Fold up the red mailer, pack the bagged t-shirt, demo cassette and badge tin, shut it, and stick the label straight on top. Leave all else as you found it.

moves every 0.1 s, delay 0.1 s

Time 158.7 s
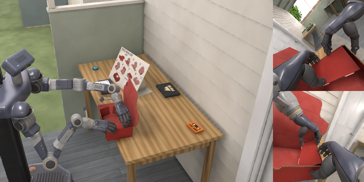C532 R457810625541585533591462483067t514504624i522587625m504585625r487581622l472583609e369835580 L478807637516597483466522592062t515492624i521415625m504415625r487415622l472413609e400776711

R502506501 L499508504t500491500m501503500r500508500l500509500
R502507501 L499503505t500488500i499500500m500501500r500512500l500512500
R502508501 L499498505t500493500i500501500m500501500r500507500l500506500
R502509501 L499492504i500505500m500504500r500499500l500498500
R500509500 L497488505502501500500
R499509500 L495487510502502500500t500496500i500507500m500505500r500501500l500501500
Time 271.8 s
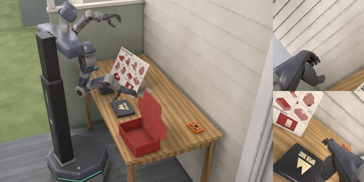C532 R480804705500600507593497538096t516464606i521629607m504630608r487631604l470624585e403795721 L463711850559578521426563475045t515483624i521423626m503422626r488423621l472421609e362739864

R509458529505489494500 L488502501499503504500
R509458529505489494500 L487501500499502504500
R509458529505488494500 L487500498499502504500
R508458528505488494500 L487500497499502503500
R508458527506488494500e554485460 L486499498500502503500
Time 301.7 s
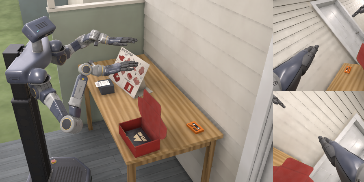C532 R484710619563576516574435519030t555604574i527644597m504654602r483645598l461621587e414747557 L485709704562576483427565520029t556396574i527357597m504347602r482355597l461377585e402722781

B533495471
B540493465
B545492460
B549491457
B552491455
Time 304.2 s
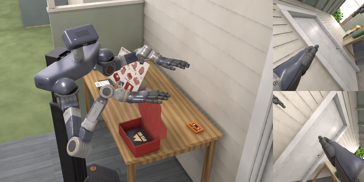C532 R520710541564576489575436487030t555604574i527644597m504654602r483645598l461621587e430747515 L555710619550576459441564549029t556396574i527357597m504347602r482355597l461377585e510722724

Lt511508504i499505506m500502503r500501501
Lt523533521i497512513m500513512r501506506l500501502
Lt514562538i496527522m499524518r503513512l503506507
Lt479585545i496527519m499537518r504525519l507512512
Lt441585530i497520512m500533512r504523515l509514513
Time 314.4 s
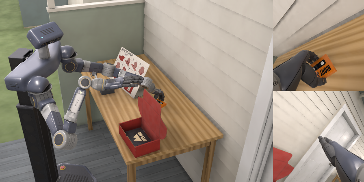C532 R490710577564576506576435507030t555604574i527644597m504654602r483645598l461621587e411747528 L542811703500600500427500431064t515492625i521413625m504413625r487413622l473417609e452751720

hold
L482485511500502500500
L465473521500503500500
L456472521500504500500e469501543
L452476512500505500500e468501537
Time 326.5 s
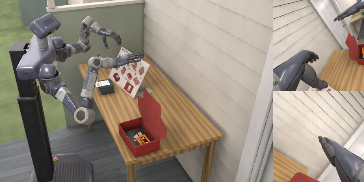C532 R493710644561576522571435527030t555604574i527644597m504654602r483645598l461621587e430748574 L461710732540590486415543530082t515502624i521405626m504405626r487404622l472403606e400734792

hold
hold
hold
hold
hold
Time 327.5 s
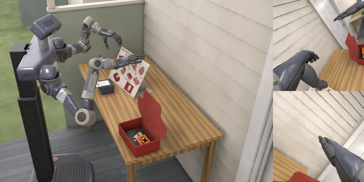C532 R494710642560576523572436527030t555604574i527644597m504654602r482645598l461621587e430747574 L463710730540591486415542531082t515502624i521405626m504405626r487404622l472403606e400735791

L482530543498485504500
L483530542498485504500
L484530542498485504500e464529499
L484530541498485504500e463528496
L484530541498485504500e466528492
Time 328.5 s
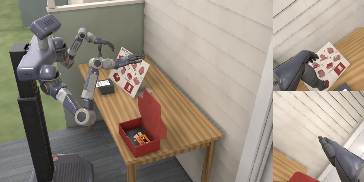C532 R494710642560576523572436527030t555604574i527644597m504654602r482645598l461621587e430747574 L445745779531595499408529473084t515503624i521404626m504404626r487403622l472404607e364767786

L484530541498485504500e481517483
L484530541498485504500e483515484
L483529542499485504500e490515484
L484529542499484503500e500518482
L485530542498484503500e509519481
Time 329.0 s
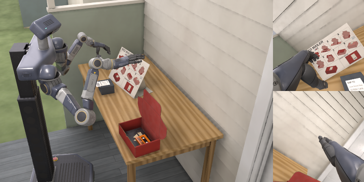C532 R494710642560576523572436527030t555604574i527644597m504654602r482645598l461621587e430747574 L436762803523597503418521447084t515503624i521404626m504404626r487403622l472404607e355777777

L485530542498485504500e510515484
L484530542499485504500
L484529542499485504500
L484529542498485504500
L484529542498485503500
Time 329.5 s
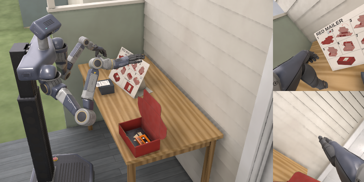C532 R494710642560576523572436527030t555604574i527644597m504654602r482645598l461621587e430747574 L428779827515599504436513425084t515503624i521404626m504404626r487403622l472404607e358783769

L485529542499485503500
L485529543499484504500e501495507
L485529543499484504500e502492510
L485529543499485503500e505491512
L486529543499485503500
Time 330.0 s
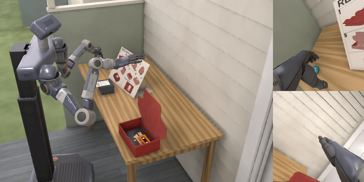C532 R494710642560576523572436527030t555604574i527644597m504654602r482645598l461621587e430747574 L419797851506600503459505409084t515503624i521404626m504404626r487403622l472404607e359781772

L485528543499485503500
L485528543499485503500
L487525540499485503500
L492514524500491502500
L498502507501497500500
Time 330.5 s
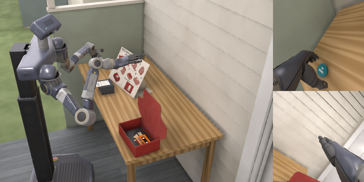C532 R494710643560576523572436527030t555604574i527644597m504654602r482645598l461621587e430747574 L411813873499600499485499401084t515503624i521404626m504404626r487403622l472404607e365773781

hold
hold
hold
L500499500
L498504501
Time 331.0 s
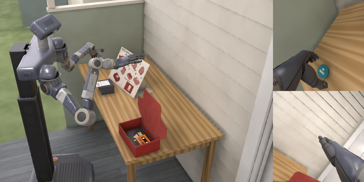C532 R494710642560576523572436527030t555604574i527644597m504654602r482645598l461621587e430747574 L411813874499600500486500401084t515503624i521404626m504404626r487403622l472404607e366772782

L495511502
L492516502
L491517503
L493515502
L497513500
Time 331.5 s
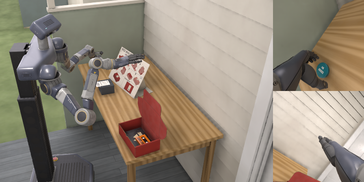C532 R494710643560576523572436527030t555604574i527644597m504654602r482645598l461621587e430747574 L408821876499600500486500401084t515503624i521404626m504404626r487403622l472404607e366773781

L499512499
L500511499
L500508499
L499503499
L499500499
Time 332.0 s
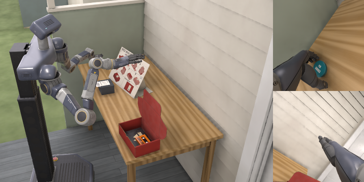C532 R494710643560576523572436527030t555604574i527644597m504654602r482645598l461621587e430747574 L408827876499600500486500401084t515503624i521404626m504404626r487403622l472404607e367774781

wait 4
L500498499
Lm501499499
hold
hold
Lt500491500i500508500m500509500r500508500l500508503
Lt500488500i500511500m499513501r500511500l500512503
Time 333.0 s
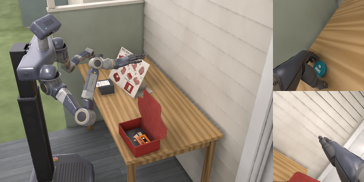C532 R494710643560576523572436527030t555604574i527644597m504654602r482645598l461621587e430747574 L408827876499600500486500401084t515503624i521404626m505403625r487404622l472404607e367774781

Lt500488500i500511500m499513501r500511500l500512502
Lt500489500i500511500m500512500r500511500l500509500
Lt500489500i500511500m500511500r500511500
Li500504500m500505500r500505500l500500499
Li500503499m500502499r500504500l500502499
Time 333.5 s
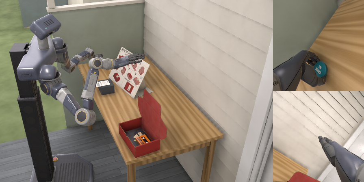C532 R494710643560576523572436527030t555604574i527644597m504654602r482645598l461621587e430747574 L408827876499600500486500401053t515489625i521421626m504421626r487422622l473421610e367774781

Lt501474496i500511498m500506498
Lt503459488i499521496m501512497
Lt504455485i499524495m501514496
Lt504455484i499528494m501518496r500502500l500501500
Li499529493m501519495r500504500l500503500
hold
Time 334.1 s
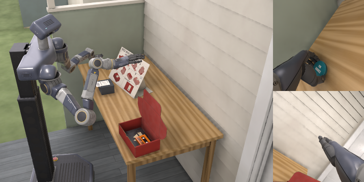C532 R494710643560576523572436527030t555604574i527644597m504654602r482645598l461621587e430747574 L408827876499600500486500401050t515484624i521420625m504419626r487425622l473423609e367774781

Lt503460487i499527494m501518496
Lt503464489i499523495m501517496r501506498
Lt502468491i499521496m501515496r501505499
Lt502472493i499519497m501514497r500503499
Lt501473494i499518497m501513497r500501500
L499494499t501474494r500499500
L499484499t501473494r501500500e495497502
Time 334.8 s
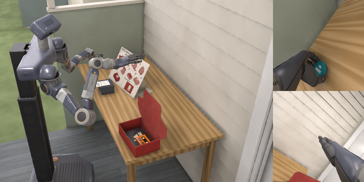C532 R494710643560576523572436527030t555604574i527644597m504654602r482645598l461621587e430747574 L408826876499600500486500401051t516486624i521420625m504420626r487429621l473426609e367774781

L499471499t501469493i499519497r500501500e494495504
L499458499t502464490i499522496m500515497r500503499e495493506
L499451499t502461488i499523495m500515496e497490508
L500448499r500502500e498487511
L500459499t502462489
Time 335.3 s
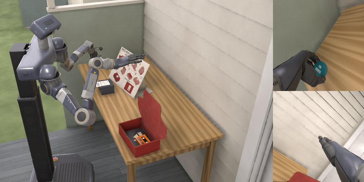C532 R494710643560576523572436527030t555604574i527644597m504654602r482645598l461621587e430747574 L408807876500600500486500401050t516486624i521421625m503420626r487430621l473426609e364771783

L499480499
Lt502464490i499522496r500499500
Lt502466491i499521496m501514497
Lt501467492i499520496m501513497
L503492489501504499500t501469492i499519496r500502500
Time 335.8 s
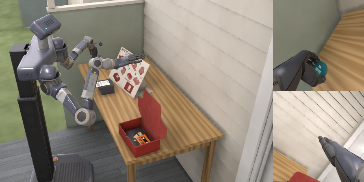C532 R494710643560576523572436527030t555604574i527644597m504654602r482645598l461621587e430747574 L408799876499600500486500401050t516486624i521421625m503420626r487428622l473426609e364768785

L510480470502510497500t501470493i499518497r501503499
L515473456502514496500
L516470452502516496500t501469493r500501500
L516470452502517496500e491511488
L516471452502517497500e492508491
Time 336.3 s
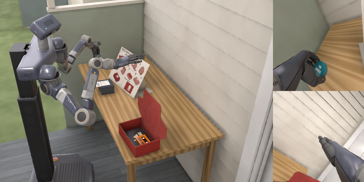C532 R494710642560576523572436527030t555604574i527644597m504654602r482645598l461621587e430747574 L415787857506600504465505407050t515486624i521421625m503420626r487429622l473426609e360775779

L517471453502517497500e496506493
L517471453501516496500t502467492i500519497e499504495
L516471453501516496500e500502497
L516471453502517496500t502466491i499520496e501500500
L517470453502517496500
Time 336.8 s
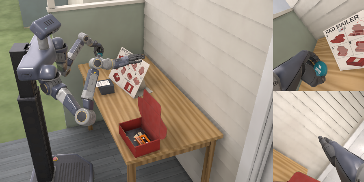C532 R494710643560577523572436527030t555604574i527644597m504654602r482645598l461621587e430747574 L425771831514599505439513422050t515486624i522421626m503420626r487429622l473426609e358779775

L517470453501516496500
L516470453501516496500
L516471453502517496500
L517471453502517496500e509489512
L517470453501517496500e511486514
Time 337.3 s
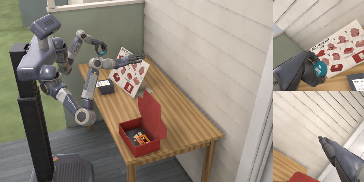C532 R494710642560576523572436527030t555604574i527644597m504654602r482645598l461621587e430747574 L434756806523597504419521445050t515486624i521421625m503420626r487429622l473426609e361777777

L517470453501517496500e515485515
L517470454502516496500e518484515
L516471454502516496500e521482515
L516471453502516495500e524480513
L516470454502516495500e519474516
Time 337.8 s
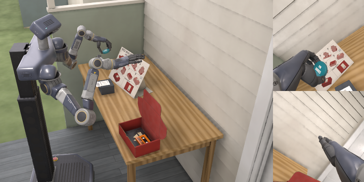C532 R494710642560576523572436527030t555604574i527644597m504654602r482645598l461621587e430747574 L444740780530595500408529474050t515486624i521421625m503420626r487429622l473426609e370768785

L516470454502516496500e517469517
L516471454502516496500e524470513
L516471454502517496500e531473508
L517471455502517496500
L517471455502516496500
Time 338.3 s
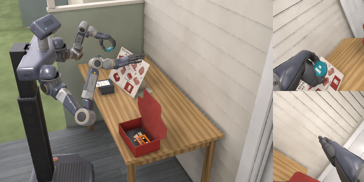C532 R494710642560576523572436527030t555604574i527644597m504654602r482645598l461621587e430747574 L454723754536593494407537505050t515486624i521421625m503420626r487429622l473426609e383752793

L516471454501516496500
L516471454502516495500
L512478465502512496500
L504489484
L499497497499501499500e500498500
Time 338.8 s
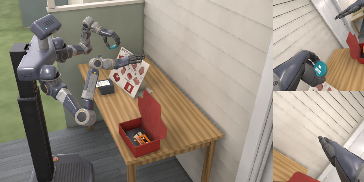C532 R494710642560576523572436527030t555604574i527644597m504654602r482645598l461621587e430747574 L462710733540591487414542529050t515486624i521421625m503420626r487429622l473426609e402738790

hold
hold
B500497502
B501489507
B501476513
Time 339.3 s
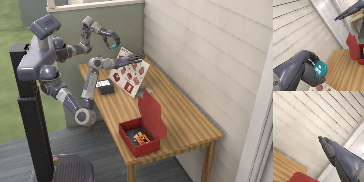C532 R494710643560576523571436527030t555604574i527644597m504654602r482645598l461621587e430747574 L462710732540590486414543529050t515486624i521421625m503420626r487429622l473426609e402737790

B502464520
B503454526
B504447530
B504442533
B505440534
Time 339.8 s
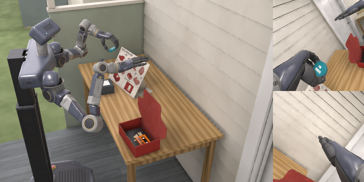C532 R500710633558576528569435532030t555604574i527644597m504654602r482645598l461621587e441748560 L460709720541590490412543522050t515486624i521421625m503420626r487429622l473426609e396737773

L499500502500500500500 B505440534
B505443532
B504449529
B503458525
B502468519
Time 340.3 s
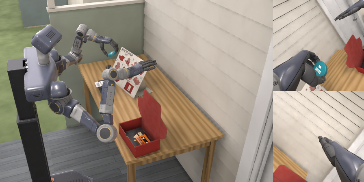C532 R511710619554576536564436542030t555604574i527644597m504654602r482645598l461621587e462747541 L460710700542591496410542510050t515486624i521421625m503420626r487429622l473426609e389737746

B501479512
B500490505
hold
hold
hold
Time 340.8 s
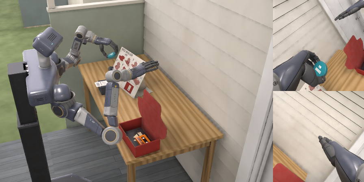C532 R513710618553576537563436544030t555604574i527644597m504654602r482645598l461621587e468747536 L460710697542591497410542507050t515486624i521421625m503420626r487429622l473426609e387737738

hold
hold
L507517483500497503500
L515536470499494505500t501466491m502514496
L518543465499492506500
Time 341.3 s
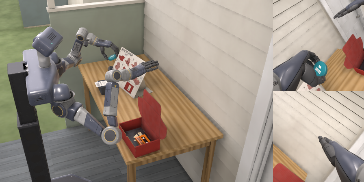C532 R513710618553576537563436544030t555604574i527644597m504654602r482645598l461621587e468747536 L462715692540592498408540505050t515486624i521421625m503420626r487429622l473426609e389738737

L518542464499492506500
L518541464499493506500
L517541464499493506500e529502486
L517542465499493506500e530503483
L517542465499493506500e532506479
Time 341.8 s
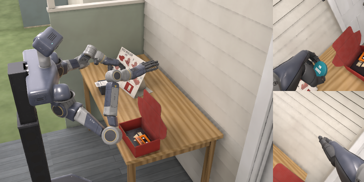C532 R514710618553576537563436544030t555604574i527644597m504654602r482645598l461621587e468747536 L472737675529596501405529492050t515486624i521421625m504420625r487429622l473426609e403740731

L517541465499492506500e533508475
L518541465499492506500e531509473
L518542465499493506500e528511471
L517542465499493506500e526512468
L517541466499493505500t503466491m501514497e524512465
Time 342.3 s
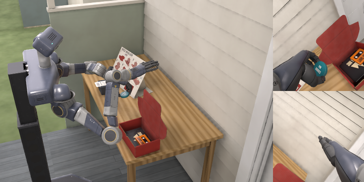C532 R514710617553576537563436544030t555604574i527644597m504654602r482645598l461621587e468747536 L483763653516599502404516476050t515486624i521421625m504420625r487429622l473426609e421745716

L517541466499493505500e521512465
L518542466498493506500e519512463
L518542466498493506500e517511460
L517542466499492506500e514511459
L516538469499493505500e511509461
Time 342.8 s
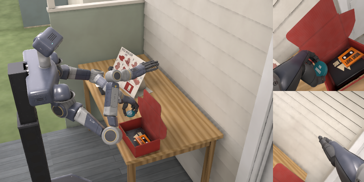C532 R514710617553576537563436544030t555604574i527644597m504654602r482645598l461621587e468747536 L492787634503600502407504462050t515486624i521421625m504420626r487429622l473426609e432751696

L509523481499496503500e506505477
hold
hold
L499498502499500499500
R498499501
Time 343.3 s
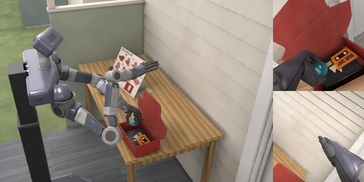C532 R514710617553576537563436544030t555604574i527644597m504654602r482645598l461621587e468747536 L496796627499600501409500458050t515486624i521421625m504420626r487429622l473426609e435753685

L501502501
L511514505
L520528509
L515533507
L506532504e496509496
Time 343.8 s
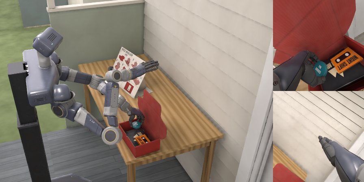C532 R514710617553576537563436544030t555604574i527644597m504654602r482645598l461621587e468747536 L502804629499600501410500457050t515486624i521421625m504420626r487429622l473426609e435755684

L500529501
L498524500
L498518500
L499513501
L499507501t504466491
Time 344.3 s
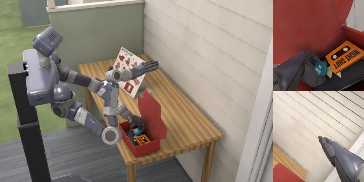C532 R513710617553576537563436544030t555604574i527644597m504654602r482645598l461621587e468747536 L502818630500600501409500458050t515486624i521421625m504420626r487429622l473426609e432761682

hold
hold
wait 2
L499499501
L499499502
hold
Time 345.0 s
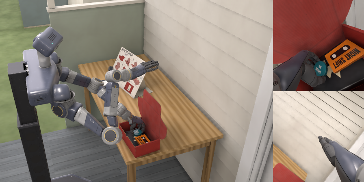C532 R514710617553576537563436544030t555604574i527644597m504654602r482645598l461621587e468747536 L502820630500600501409500458050t516486624i521421625m504420626r487429622l473426609e432761682

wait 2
Lt500482498i499510499m500507499r500500499
Lt501500500i500501500m500501500r500501500
Lt500501500i500499500m500499500r500498500l500498500
Lt500502500i500497500m500497500r500496500l500497500
Lt500502500i500496500m500496500r500495500l500495500
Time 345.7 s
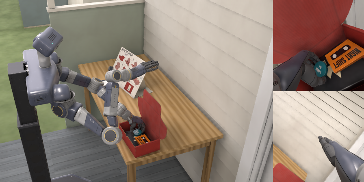C532 R514710617553576537563436544030t555604574i527644597m504654602r482645598l461621587e468747536 L503819630500600501409500458054t517489625i521419626m504419626r487429622l473425609e432761682

Lt500508500i500492500m500492500r500488500l500488500
Lt499510500i500491500m500491500r500484500l500485499
Lt499507500i500494500m500494500r500486500l500489499
Lt499502500i500498500
Ll500499500
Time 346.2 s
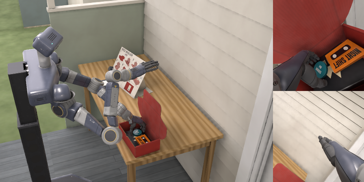C532 R514710617553576537563436544030t555604574i527644597m504654602r482645598l461621587e468747536 L503819630500600501409500458074t516498625i521409626m504409626r487410622l472408608e432761682

Lt499499500
hold
L498495501
L498488501
L499478501
L499468500e507486504
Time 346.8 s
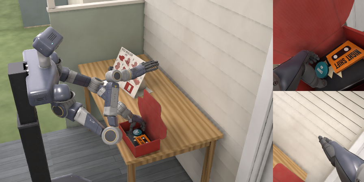C532 R514710617553576537563436544030t555604574i527644597m504654602r482645598l461621587e468747536 L502816630500600501409500458073t515497625i521409626m504409626r487409622l472408608e432761683

L494462498e508484504
L486461494e506487503
L485470494e505490501
L491486497
L497496500
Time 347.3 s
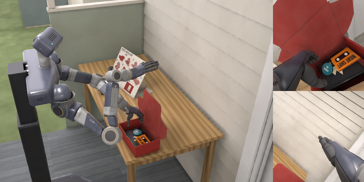C532 R513710617553576537563435544030t555604574i527644597m504654602r482645598l461621587e468747536 L498798628500600501409501458073t515497625i521409626m504409626r487409622l472408608e435754685

hold
hold
Rt503498501i499498502l499502498
Rt519481511i498490510m500493506r500498502
Rt521452530i496478520m500481515r502489510l501499501
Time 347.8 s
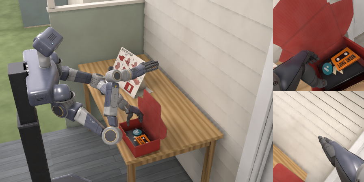C532 R514710617553576537563436544030t557603575i526642598m504653602r482645598l460622586e468747536 L498798628500600501409500458073t515497625i521409626m504409626r487409622l472408608e435754685

Rt500425543i495469522m500466520r503479517l506492509
Rt456411539i497477515m500466516r504475517l509489511
Rt442430521i498484508m500476509r503476513l509488511
Rt459460504m500486502r502483507
Rt483481496m500493500r501490504l503494504
